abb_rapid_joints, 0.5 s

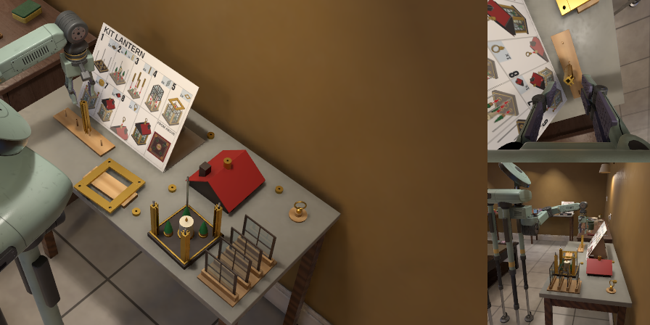R joints -80 104 78 95 75 100 101, 667 260 178, 0 0 -100, -88 48 0, 44. Torso joints 618. Base. Camera -303 -812 1504, 59 30 -75, 54 -84 8
MoveAbsJ [-79.9,104.1,78.2,95.0,74.7,100.1,100.7], vmax, fine, tool0;
g_MoveTo 44.3;
Set_torso [618.0];
Set_base [0.0,0.0,0.0];

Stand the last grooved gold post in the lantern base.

MoveAbsJ [-79.8,103.6,78.7,95.3,75.2,99.7,100.5], vmax, fine, tool0;
